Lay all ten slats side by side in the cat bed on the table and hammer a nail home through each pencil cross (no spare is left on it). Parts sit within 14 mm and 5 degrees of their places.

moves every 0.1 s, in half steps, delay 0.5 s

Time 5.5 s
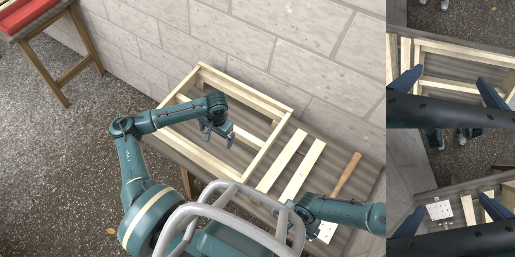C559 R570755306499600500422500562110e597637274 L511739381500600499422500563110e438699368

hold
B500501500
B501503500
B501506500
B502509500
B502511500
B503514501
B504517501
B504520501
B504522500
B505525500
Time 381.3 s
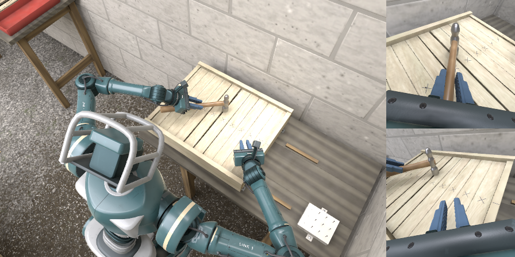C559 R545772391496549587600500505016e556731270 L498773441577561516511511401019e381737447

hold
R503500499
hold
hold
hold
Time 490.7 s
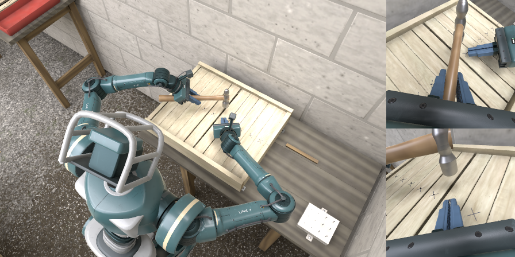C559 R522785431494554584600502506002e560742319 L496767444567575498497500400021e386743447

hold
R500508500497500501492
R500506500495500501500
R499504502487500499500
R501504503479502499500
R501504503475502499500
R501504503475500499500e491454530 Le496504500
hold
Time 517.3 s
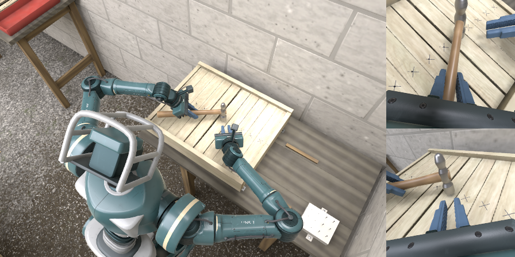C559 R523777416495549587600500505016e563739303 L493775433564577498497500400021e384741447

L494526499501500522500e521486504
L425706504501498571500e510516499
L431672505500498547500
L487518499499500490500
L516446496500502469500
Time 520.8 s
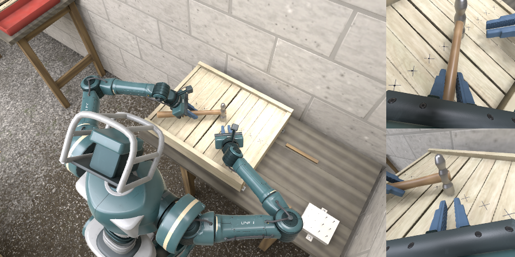C559 R523777416495549587600500505016e563739303 L493775433564577498497500400021e383741447

L496522500501500522500e528482503
L426704502501500571500e510518499
L432676503500500547500e491534495
L486518501499500490500e474516493
L515446498500500469500
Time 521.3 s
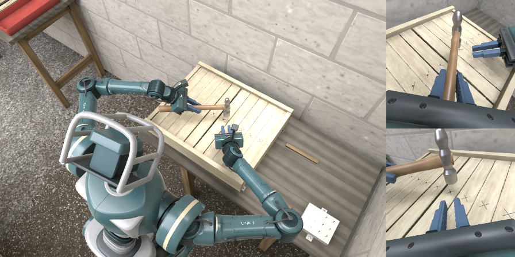C559 R523777416495549587600500505016e563739303 L499757432580560497497500400021e384738447

L521444501501500472500
L511460513500500481500
L502462532500500484500
L495478546
L498490550
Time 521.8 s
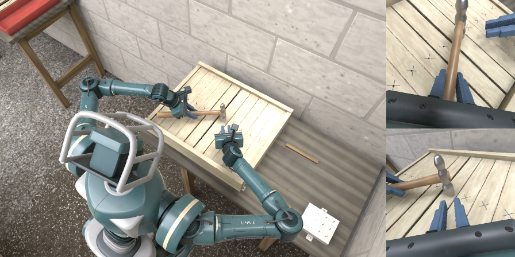C559 R523777416495549587600500505016e563739303 L492776433567574498497500400021e381741446

L501498533
L500498512
L500496500
hold
R505500496
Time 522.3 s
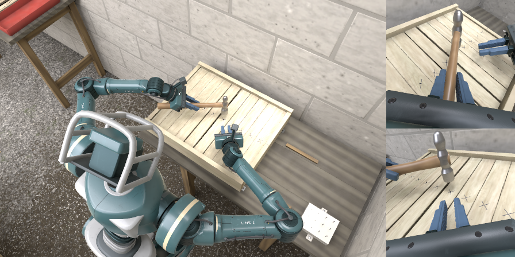C559 R523777416495549587600500505016e563739303 L494768440575566497496500400021e378741446

R527498474499506502500
R552494452496514502500 L503498499500498496500
R574492435496520502500 L516502493499490497500
R582492431495522501500 L529512487500482500500
R587494426493522503500e484480411 L528526484507484500500
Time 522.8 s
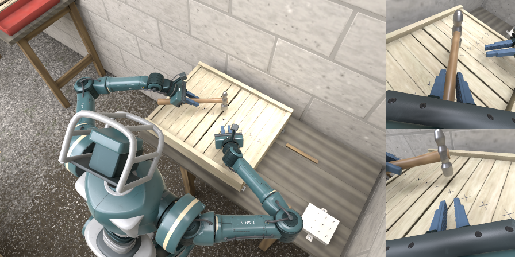C559 R524777416496549587600500505016e563739303 L494768442575566497497500400021e378741446

R585492425493522503500e479480412 L517538484513488498500e525512501
R583492424493522503500 L503544488517494499500
R582496423495522501500 L499540490517498499500
R581500421495524501500 L496532495511500497500
R579504420493524503500 L495528497504500500500
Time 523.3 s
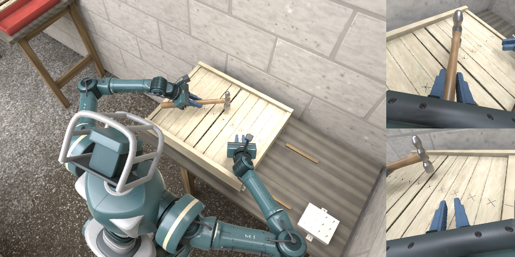C559 R542776399509553585599502488016e560735282 L499771441574566507507502400021e384742447

R576512417493524503500 L498516499
R574518414493522503500 L501510498500500504510
R568522411493522503500 L503504499500500504508
R564526410495524501500e452502448
R560530410495524501500e454504453
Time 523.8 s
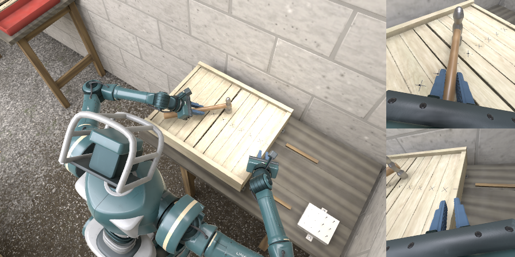C559 R564775378525557578595503468016e551734261 L499780439575564517511514402021e384747446

R560532410493522503500e454504456
R561532408493522503500 L502506501
R559532407493522503500 L503514502
R557532406493522503500 L503512502
R559530407495524501500 L502504501500500500471
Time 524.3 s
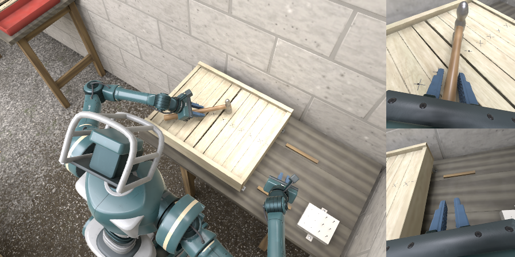C559 R581781355539562568586503449016e539735246 L499781438574565517511514402029e385747446

R559532407495524501500
R557534410495522504500
R553538417495520504500e491500492
R542544434495516501500
R526550462497510501500
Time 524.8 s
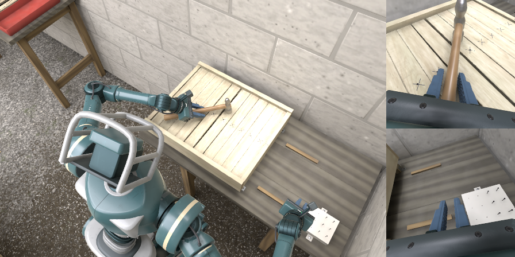C559 R597789330550566556573502432016e530733238 L500783439574565517511514402023e386748446

R509552485
R502534497
hold
hold
hold
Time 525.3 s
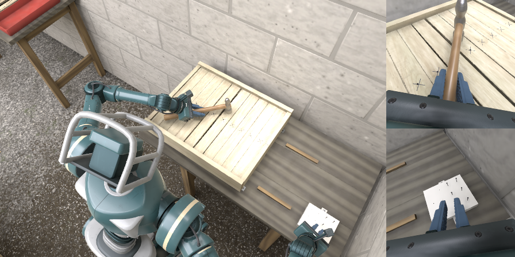C559 R608800311556569545562500421016e528733237 L500783439574565518511514402021e386748446

hold
R506512506498500499500
R512524512
R511524509
R505518503
R500510500
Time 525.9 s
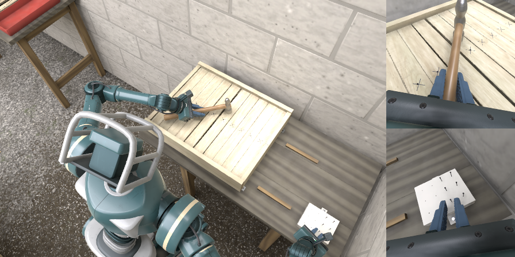C559 R609805310557569545562500421016e530734238 L500783439574565518511514402021e386748446

R500504500
hold
hold
R500500500500500500497
R500500500500500500496
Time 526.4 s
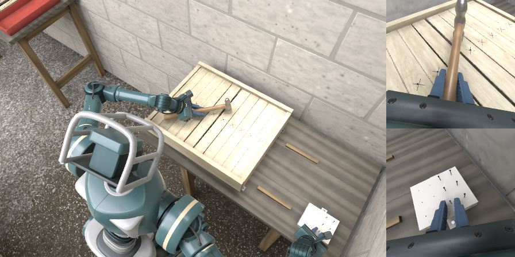C559 R610809312557569544562500421016e533735240 L500783439574565518511514402021e386748446

R500500500500500500497
hold
R500500500500500500497
hold
hold
R500500500500500500497
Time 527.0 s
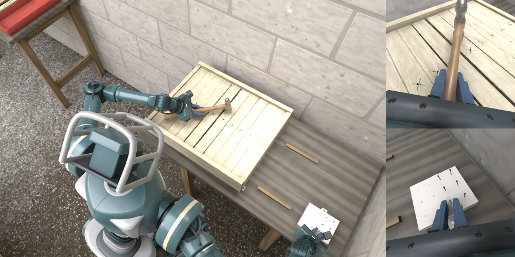C559 R610809312557569544562500421009e533735240 L500783439574565518511514402021e386748446

L501498498
L501482498
R500500500500500500508 L501462498
L504446500
R500498500 L507446500499502497500
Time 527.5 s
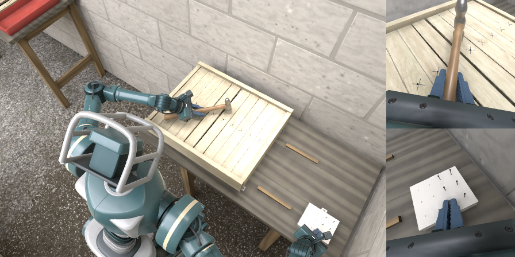C559 R610809312557569544562500421003e533735240 L500783439574565518511514402021e386748446

R500490500 L515454498492508502500e516468505
R500476500 L522460495484514507500
R499456502 L526464492482516510500
R493442508500498500500 L527470491484514507500
R476440535502492501500 L518480494490508501500
